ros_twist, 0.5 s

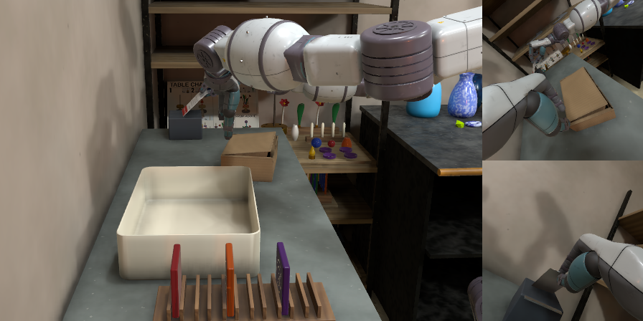R 937 -459 155, 81 7 -59, 58 5 81, 0, tips 22 49 152, 25 64 154, 9 55 80. L 810 -28 138, 0 -2 -100, -10 100 -2, 8, tips 22 -38 153, 23 -79 155, 9 -54 93. Base. Camera 650 1313 504, 9 -94 -32, -100 -10 1

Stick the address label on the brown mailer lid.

right_twist: {linear: {x: -0.005, y: -0.001, z: 0.008}, angular: {x: 0.00, y: 0.00, z: 0.00}}
right_gripper: {position: 0.000}
right_thumb: {thumb_x: 0.000, thumb_y: 0.000, thumb_z: 0.000}
right_index: {index_x: 0.000, index_y: 0.000, index_z: 0.000}
right_middle: {middle_x: 0.000, middle_y: 0.000, middle_z: 0.000}
left_twist: {linear: {x: 0.000, y: 0.000, z: 0.000}, angular: {x: 0.00, y: 0.00, z: 0.00}}
left_gripper: {position: 0.008}
left_thumb: {thumb_x: 0.000, thumb_y: 0.000, thumb_z: 0.000}
left_index: {index_x: 0.000, index_y: 0.000, index_z: 0.000}
left_middle: {middle_x: 0.000, middle_y: 0.000, middle_z: 0.000}
cmd_vel: {linear: {x: 0.000, y: 0.000}, angular: {z: 0.000}}
